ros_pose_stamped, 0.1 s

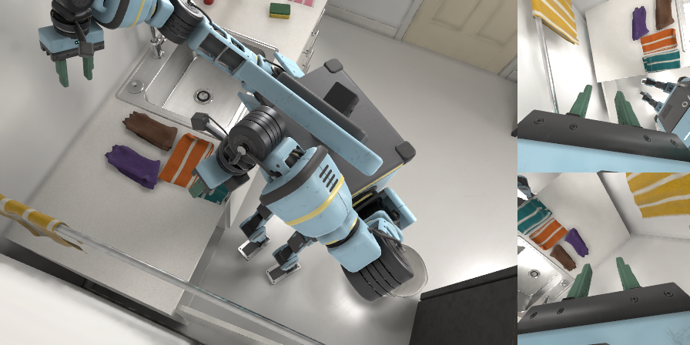R 485 -347 1484, 31 7 -95, 93 20 32, 45. L 363 26 1486, 39 -20 -90, -91 -20 -35, 42. Base. Camera 469 305 2173, -28 -33 -90, -85 52 7
right_pose: {position: {x: 0.4848, y: -0.3474, z: 1.4841}, orientation: {x: 0.619, y: 0.769, z: 0.127, w: 0.099}}
right_gripper: {position: 0.0445}
left_pose: {position: {x: 0.3628, y: 0.0257, z: 1.4863}, orientation: {x: -0.742, y: 0.632, z: -0.219, w: 0.053}}
left_gripper: {position: 0.0423}
base: {forward: 0.0000, left: 0.0000, turn_left: 0.000}

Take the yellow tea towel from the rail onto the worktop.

right_pose: {position: {x: 0.4837, y: -0.3475, z: 1.4848}, orientation: {x: 0.619, y: 0.768, z: 0.128, w: 0.100}}
left_pose: {position: {x: 0.3619, y: 0.0255, z: 1.4867}, orientation: {x: -0.742, y: 0.632, z: -0.219, w: 0.054}}
base: {forward: 0.0207, left: 0.0052, turn_left: 0.118}
